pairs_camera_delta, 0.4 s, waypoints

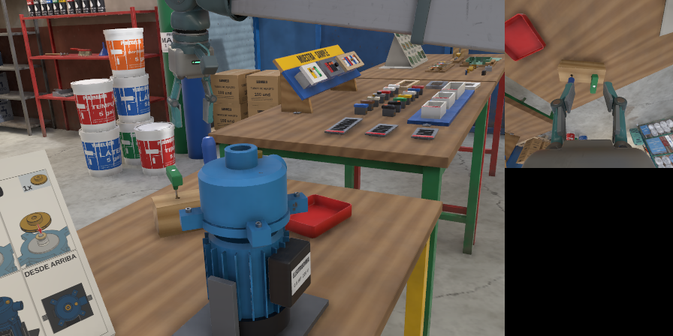R -113 -97 901, -3 90 43, -89 17 -43, 49. Base. Camera 451, -5 -95 -31

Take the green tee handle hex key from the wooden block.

position x=-58 y=+19 z=+80 rotation rx=+1.7 ry=+6.7 rz=+4.7 grip=-4 | base forward=+0 left=+0 turn_left=+0.0
